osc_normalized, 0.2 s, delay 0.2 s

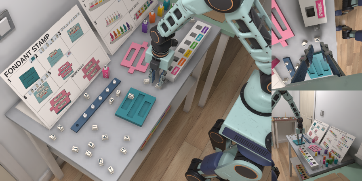R 420 45 71, 1 1 -100, -100 -9 -1, 26. Base. Camera 75 722 1156, 30 -45 -84, -83 -55 0

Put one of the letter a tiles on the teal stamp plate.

[-0.003, -0.003, -0.006, 0.000, 0.000, 0.000, 0.62, 0.000, 0.000, 0.000]
